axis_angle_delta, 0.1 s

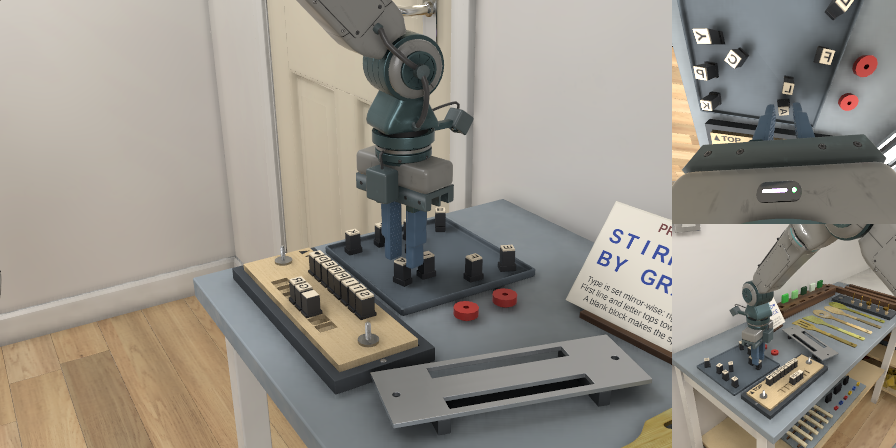R 626 37 45, -1 0 -100, 37 -93 -1, 24. Base. Camera 283 -721 440, 30 87 -39, 94 -34 -5

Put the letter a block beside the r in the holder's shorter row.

position: -0.1 0.0 -1.0; rotation: -0.01 0.01 -1.00 0.5
